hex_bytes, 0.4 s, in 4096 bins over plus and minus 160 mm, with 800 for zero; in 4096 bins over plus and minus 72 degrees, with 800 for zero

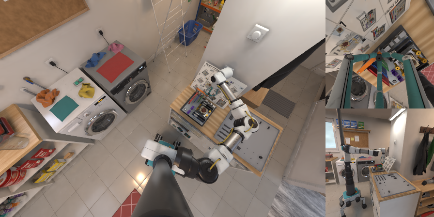R 439 926 508, 0 100 0, -43 0 -90, 15, tips 0 -16 199, 11 6 199, -12 6 199. Base. Camera 1063, 0 93 36, 100 1 0

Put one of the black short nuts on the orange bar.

80C80F818800800800FED800800800800800800800800800800800800
